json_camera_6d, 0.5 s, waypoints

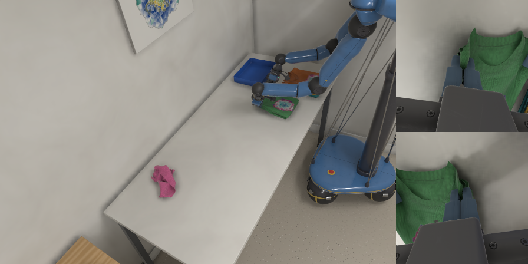R 479 -272 2021, -22 86 47, 51 -31 80, 5. L 398 -174 1936, 23 32 92, 49 -85 18, 7. Base. Camera 2086, -16 -72 -68
{"right": {"position": [0.479, -0.272, 2.021], "rotation": [-0.835, -0.411, 0.366, 0.507, -0.312, 0.804], "gripper": 0.005}, "left": {"position": [0.398, -0.174, 1.936], "rotation": [-0.839, -0.411, 0.358, 0.493, -0.852, 0.175], "gripper": 0.007}, "base": [0.000, 0.000, 0.000]}

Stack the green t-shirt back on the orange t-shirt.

{"right": {"position": [0.514, -0.336, 1.920], "rotation": [-0.819, -0.533, 0.212, 0.299, -0.080, 0.951], "gripper": 0.000}, "left": {"position": [0.430, -0.234, 1.831], "rotation": [-0.823, -0.531, 0.203, 0.504, -0.847, -0.171], "gripper": 0.000}, "base": [0.000, 0.000, 0.000]}
